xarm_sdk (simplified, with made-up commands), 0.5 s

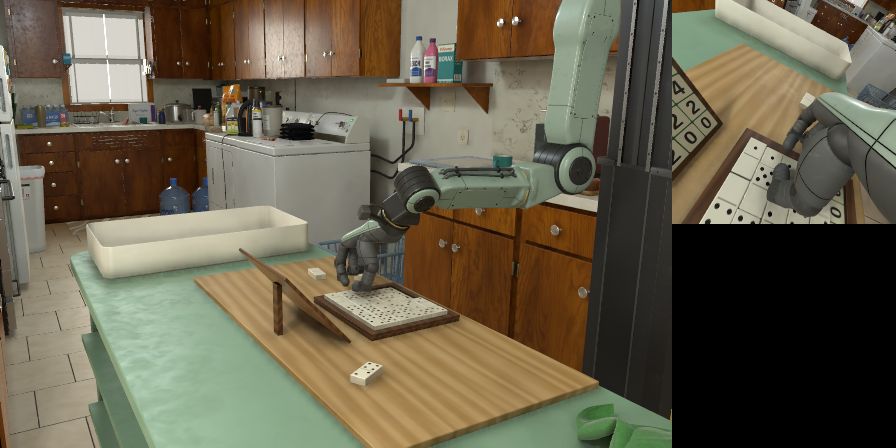R 542 -31 39, 21 6 -98, 28 -96 0, 12, tips 22 34 129, 24 76 131, 8 54 76, -14 51 67. Camera 816 1125 446, -20 -95 -22, -98 21 0
arm.set_servo_cartesian([541.5, -31.1, 38.5, -180.0, -12.6, 16.4])
arm.set_gripper_position(87)
arm.move_thumb(22.2, 34.0, 129.1)
arm.move_index(23.9, 75.8, 130.8)
arm.move_middle(8.3, 54.0, 75.6)
arm.move_ring(-14.2, 51.4, 66.9)

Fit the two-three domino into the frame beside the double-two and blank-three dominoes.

arm.set_servo_cartesian([540.6, -31.7, 43.0, -180.0, -12.5, 16.3])
arm.set_gripper_position(120)
arm.move_thumb(22.2, 31.5, 129.2)
arm.move_index(22.9, 80.8, 130.8)
arm.move_middle(8.4, 52.4, 88.5)
arm.move_ring(-13.6, 48.4, 78.5)
